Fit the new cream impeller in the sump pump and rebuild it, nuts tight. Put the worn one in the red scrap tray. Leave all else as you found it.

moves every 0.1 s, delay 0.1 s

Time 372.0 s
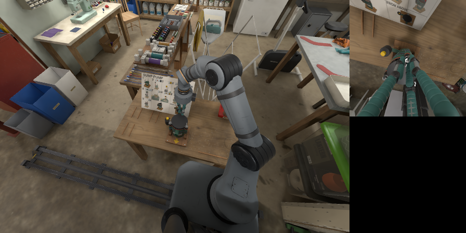C557 R509676375499600500570500571015e535566335 E515557

hold
hold
R500501499
hold
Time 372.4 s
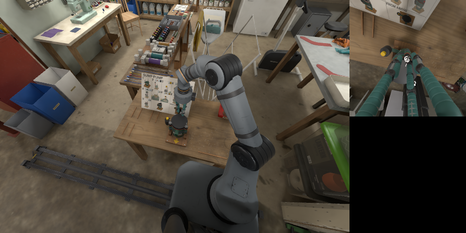C557 R509675375500600501571500571036e535566335 E515557

hold
hold
hold
R500496500
R500492500
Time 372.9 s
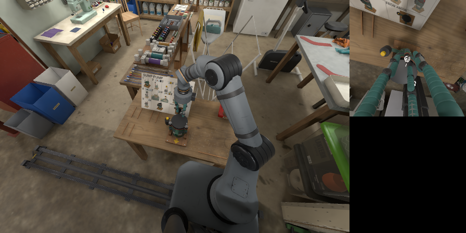C557 R509675375500600500571500571044e534566335 E515557

R500484500
R500476499499500500532
R501467495
R503461491500500500500
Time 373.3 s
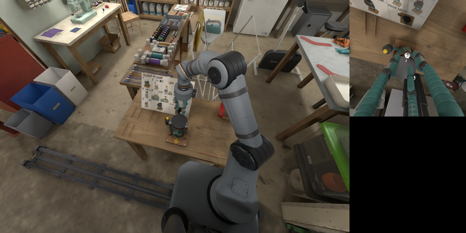C557 R509666374500600500571500571047e536562333 E515557

R504460487
R505464485
R504474488
R502484493
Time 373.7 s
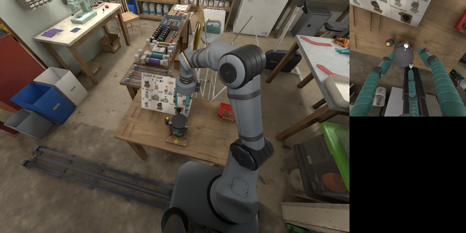C557 R511650369499600501571500571076e540553325 E515557

R501493497
R500498499
hold
hold
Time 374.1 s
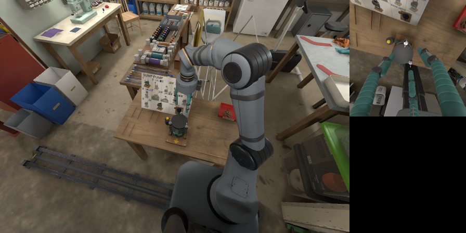C557 R511647368500600500571500571076e541551322 E515557

hold
hold
hold
hold
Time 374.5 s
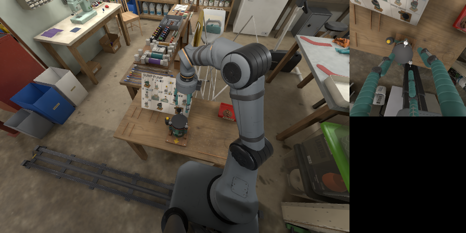C557 R511647368500600500571500571076e541551322 E515557

hold
hold
hold
hold
